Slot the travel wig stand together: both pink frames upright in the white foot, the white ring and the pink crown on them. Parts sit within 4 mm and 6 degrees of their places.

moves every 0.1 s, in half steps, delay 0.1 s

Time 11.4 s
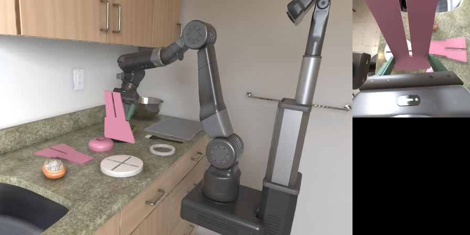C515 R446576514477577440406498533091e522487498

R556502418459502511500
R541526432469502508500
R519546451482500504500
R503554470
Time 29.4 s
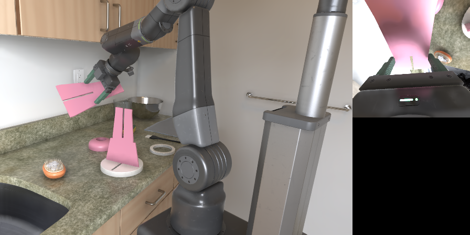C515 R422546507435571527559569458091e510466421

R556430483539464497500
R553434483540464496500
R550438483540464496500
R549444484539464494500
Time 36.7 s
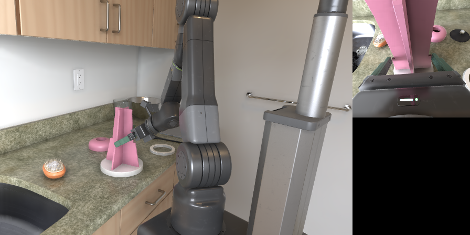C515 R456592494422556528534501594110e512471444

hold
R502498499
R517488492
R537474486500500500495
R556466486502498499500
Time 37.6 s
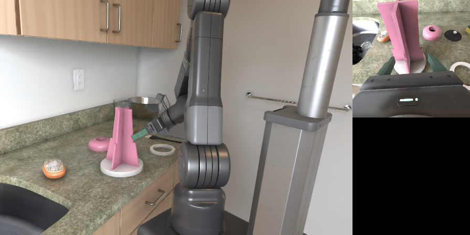C515 R471585496421557522526499596080e519468436

R542524592500470497491
R531524593499470496500
R522526595501472494492
R516526597501474494500
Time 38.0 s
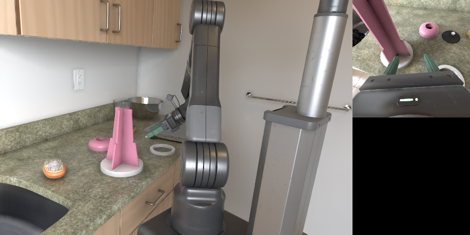C515 R480590516419559503504499600060e521477457

R516526597502474496493
R518526596502474496500
R517528594501474494495
R515528596501476494500
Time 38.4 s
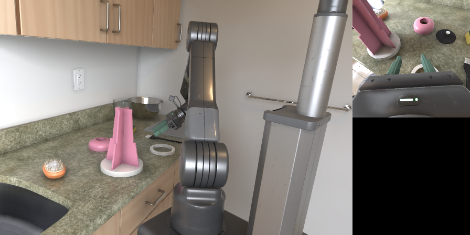C515 R484597540423562486481500598048e521494481

R515528596500478497497
R513538584500480497500
R512550570500482497500
R505558542502490499500
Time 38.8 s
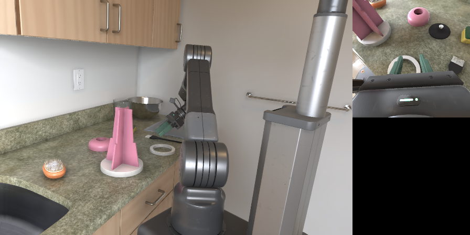C515 R487605558428564473466501594045e520513497

R501560514
R500540497
hold
R500500497
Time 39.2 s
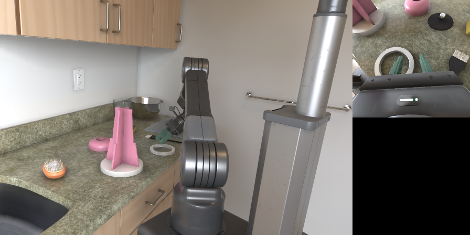C515 R487614560428564473465500594045e520519501

hold
hold
R500506497
R499518496
R499524496
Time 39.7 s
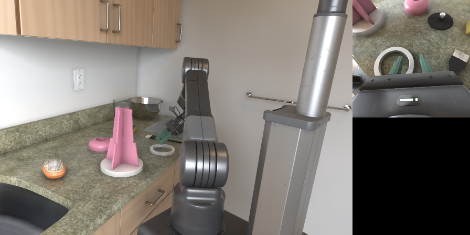C515 R487615560428564473465500594045e520520502

R500522497
R500512497
R500504497
hold
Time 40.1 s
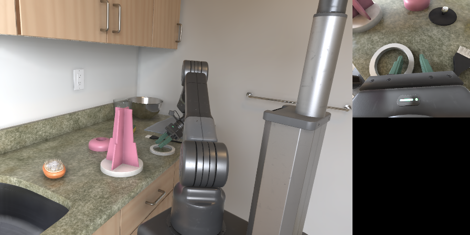C515 R487619560428564473465500594045e520522503

R500498497502498499460
R500498497502498499460
R500498497500500500460
hold
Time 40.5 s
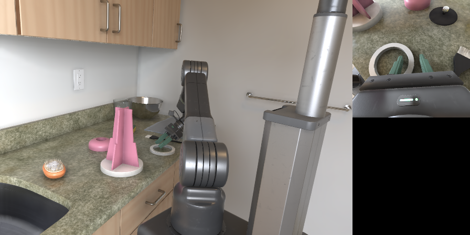C515 R487620560429565473464500593045e520522503

R500498497501500502460
R500498497500500500478
R500498497500500500500
hold
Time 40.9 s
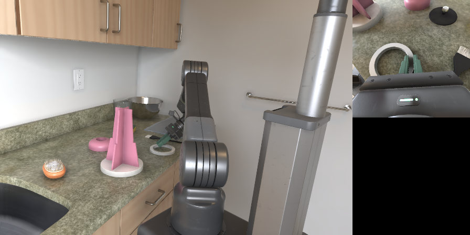C515 R487620560428564473464500593011e520522503

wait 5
R500496497
hold
hold
hold
R499464496
R498430491
R491406476500496500500
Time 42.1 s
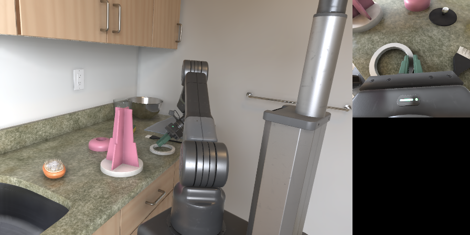C515 R487617560428564473465500593011e520521502

R482400461500490500500
R473400447500486500500
R468406438500484500500
R466410432497484500500
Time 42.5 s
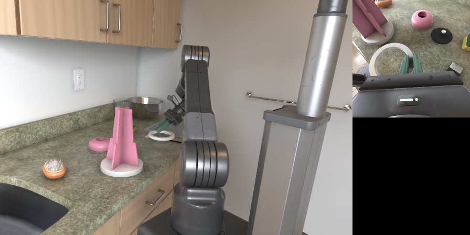C515 R484597553430564469459500591011e518507493

R466408432497486500500
R466408432498486501500
R468410431500486500500
R468412431500486500500
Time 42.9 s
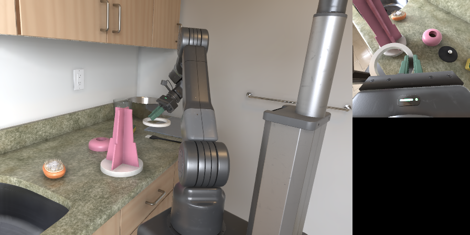C515 R477578539434564461450500587011e514493480

R465412431500488500500
R462418430498490501500
R458426431501490502500
R449454436
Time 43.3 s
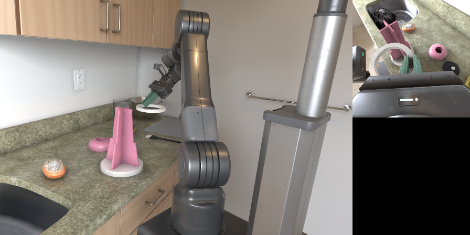C515 R468558523438564455442500581011e511480462

R438482442
R433498446
R433502448
R437502450
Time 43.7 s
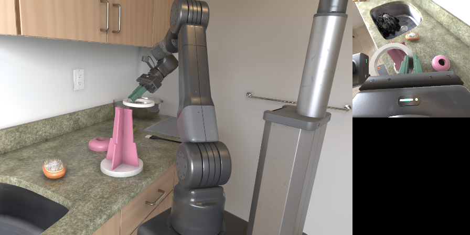C515 R457554513439564455440500580011e508477455

R445502457
R468500472
hold
hold
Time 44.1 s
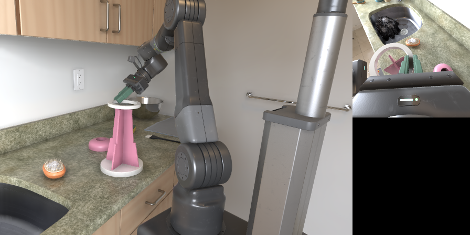C515 R445555504439565455440500580011e505475450

R502498499
R500502497
R500518497
R502538499497498500500
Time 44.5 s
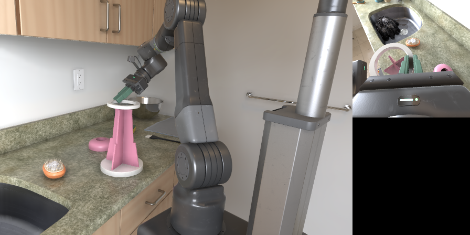C515 R445556504438564455440500580011e504475450

R502560499
R502576499500500500500
R500582497
R502584496
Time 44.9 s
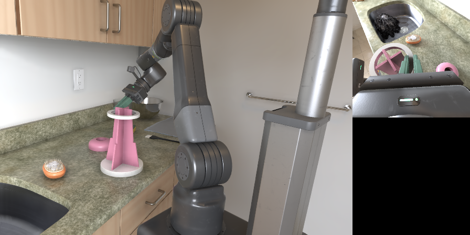C515 R445569505439564454440500580011e501479458

R502578496
R500570497
R500548497
R502530496
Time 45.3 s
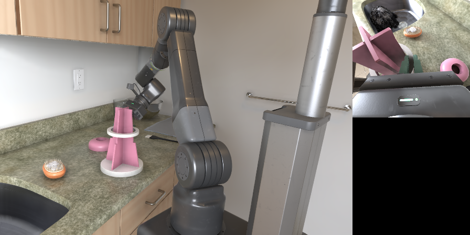C515 R445584505439564454440500580011e499484464

R502520496
R500518497
R499510498
R502502499
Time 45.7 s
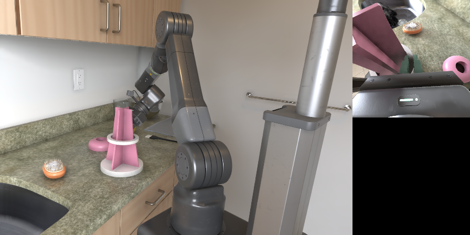C515 R445590504439564454440500580011e498486467

hold
hold
R500498497
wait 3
R500498497500500500510
R500498497500500500508
hold
hold
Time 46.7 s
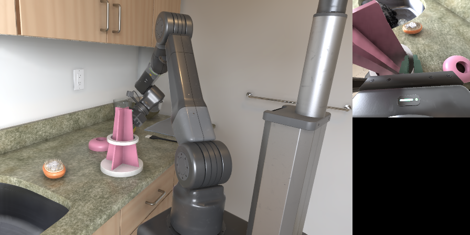C515 R445590504439564454440500580011e498486467

hold
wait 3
R513476507
R529454520
R552442536
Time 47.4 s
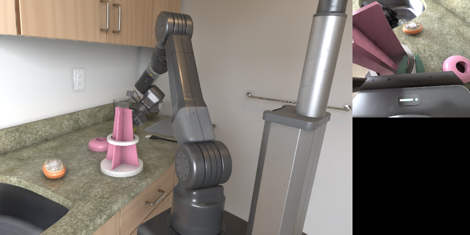C515 R447587506439564454440500580019e500484465

R562450548502500499509
R537474555510498487500
R495504555521496475521
R456528551529494466500
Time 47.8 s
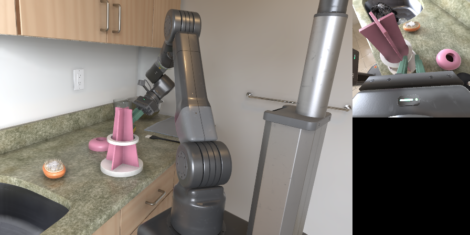C515 R456579517443570457439500580025e502484466

R435544547534494460516
R425550547536494458500
R424548546537494457506
R425546547537492457500
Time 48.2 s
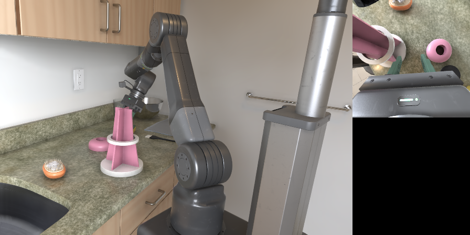C515 R443588528468591474436499577058e487489466

R427546546536492458500
R436552538531494465500
R451560529526496474500
R473564514516498485500
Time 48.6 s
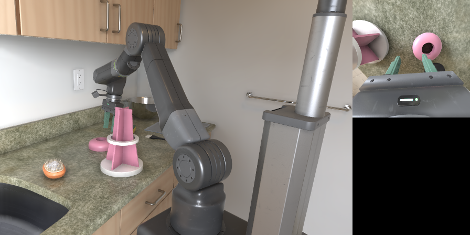C515 R430597536493599493432501574058e474497467

R490564503508498494503
R500540500
R502514499
R500500497
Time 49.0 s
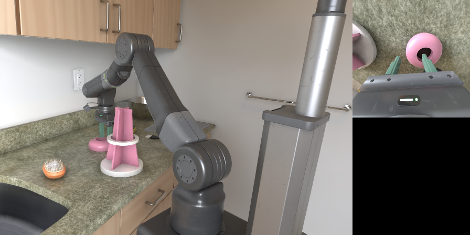C515 R427609538500600500431500573058e467504469

R500498497500500500503
hold
hold
hold
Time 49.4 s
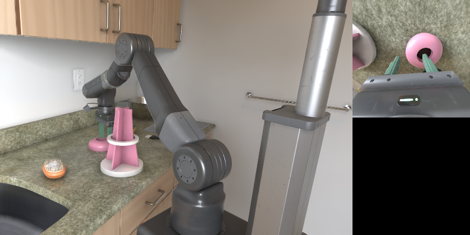C515 R427609538500600500431500573061e467504469

hold
R502510499
R502522499500502500500
R502526499
R502520499
R502520496
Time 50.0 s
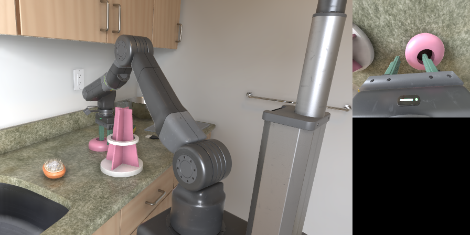C515 R427613539500600500432500573061e466505470

R500518497
R500512497
R502502499
hold
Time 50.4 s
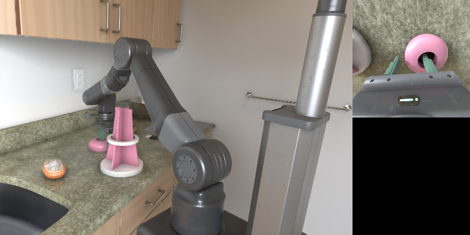C515 R427617538500600500432500573061e466507471

R502496499501500502463
hold
hold
hold
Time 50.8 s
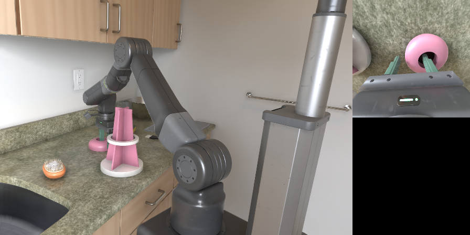C515 R427617538500600500432500573060e466507471

hold
hold
hold
hold
R500468500
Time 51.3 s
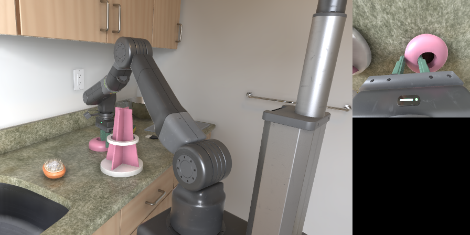C515 R427616538500600500432500573035e466507471

R503434498500498500500
R517408492500486500500
R532402485500474500500
R545400479500464500500
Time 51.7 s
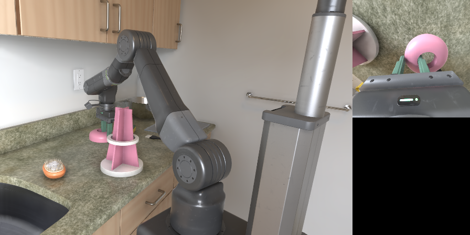C515 R430600537500600500425500566034e471498466

R552404476502458499500
R556408473500454497500
R557408472499454498500
R557408472499452498500
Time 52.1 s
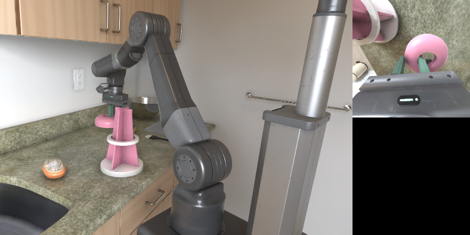C515 R440583533501600500409500542034e479488459

R557408469500452500500
R556410468500452500500
R558412467500452500500
R555418463498454501500
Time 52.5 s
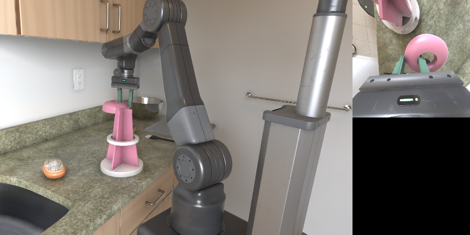C515 R452564527500600501400500508034e491478449

R549428453498460501500
R537454437500476500500
R524482424500490500500
R516498418
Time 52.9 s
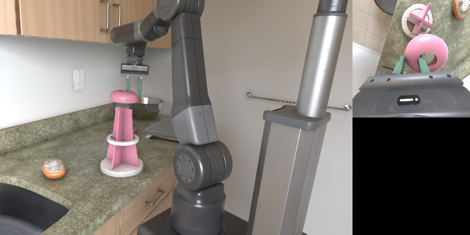C515 R461551516500600500401500484034e501471437

R515502419
R514502425
R512502434
R508502458
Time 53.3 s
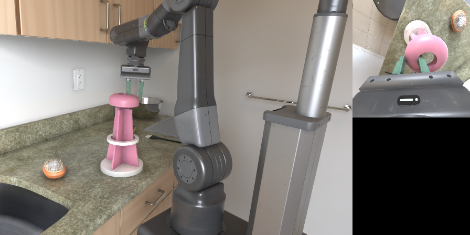C515 R464552499500600500401500484034e509467424

hold
hold
hold
hold
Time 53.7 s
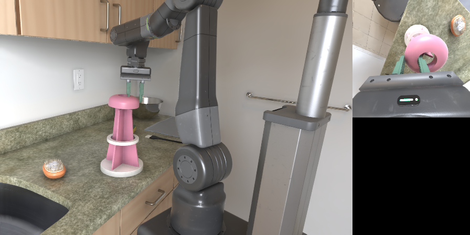C515 R465552496500600500401500484034e511466421

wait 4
R500508500500498497500
R500516500501498494500
R498520501501498494500
R500520500
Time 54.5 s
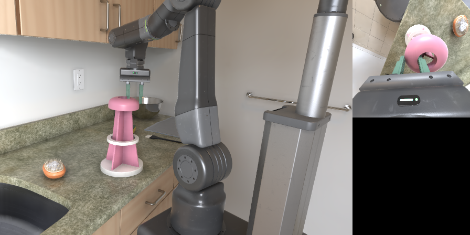C515 R465555496503600500402503483034e509466422

R502522499
R503520498
R502512499
hold
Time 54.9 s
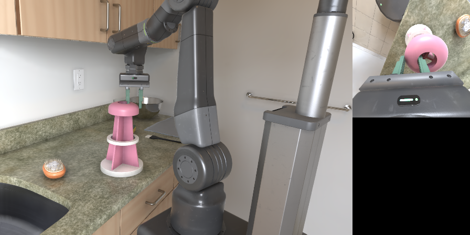C515 R465559497503600500402503483034e508467423

hold
R502498499
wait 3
R499500498500500500522
hold
hold
R502500499
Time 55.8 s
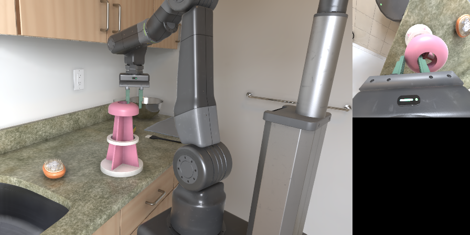C515 R465559497503600500402503483034e508467423

hold
hold
R502490499
R500468497
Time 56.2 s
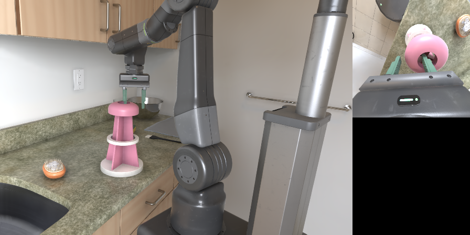C515 R465559497503600500402503483056e508467423

R511450494
R535448483
R560456473
R578468463
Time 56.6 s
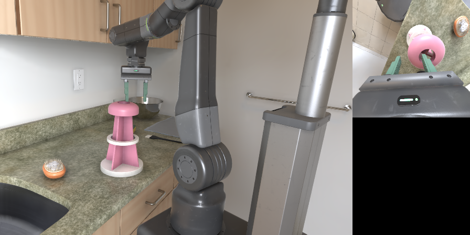C515 R468551495503600500402503483056e512466419

R584480461
R575488466
R556492473
R527496486
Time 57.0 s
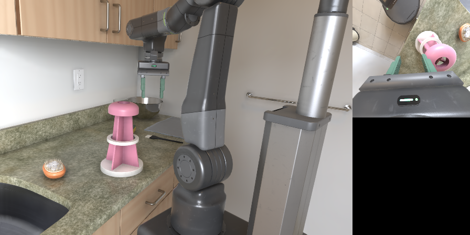C515 R484546488503600500402503483056e523464408

R507498497
hold
hold
hold
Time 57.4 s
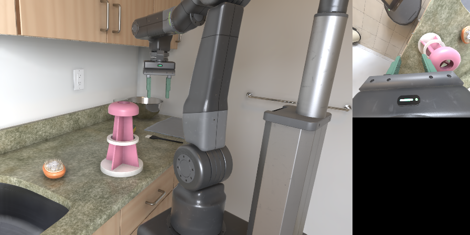C515 R488545486503600500402503483056e525464405

hold
hold
hold
hold
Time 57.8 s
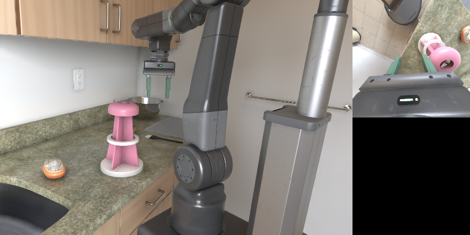C515 R488545486503600500402503483056e525464405

hold
hold
hold
hold
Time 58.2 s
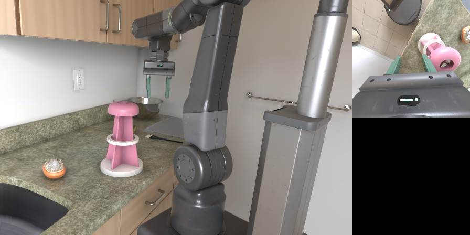C515 R488545486503600500402503483056e525464405

done
